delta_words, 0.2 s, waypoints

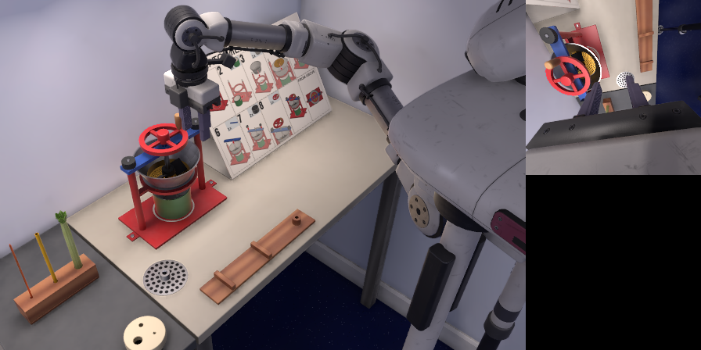R -138 668 907, 0 100 0, 74 0 -67, 44. Base. Camera 1802, 0 66 75, 100 0 0

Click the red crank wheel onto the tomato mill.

R right 7 near 7 tipaway 0 B500500500
